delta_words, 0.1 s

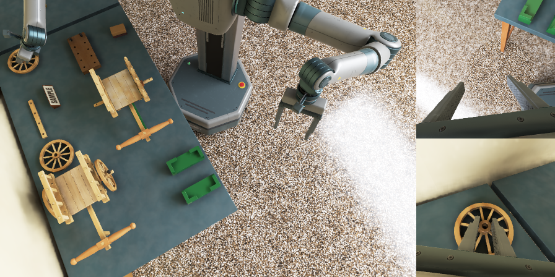R -881 1103 759, -71 70 9, 12 0 99, 28. L 292 916 330, -2 95 -30, -90 11 41, 100. Base. Camera 1136, 0 95 31, 100 0 0

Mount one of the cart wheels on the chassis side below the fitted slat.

R right 1 up 2 tipaway 0 close 27 L right 0 tipaway 0 B500500500
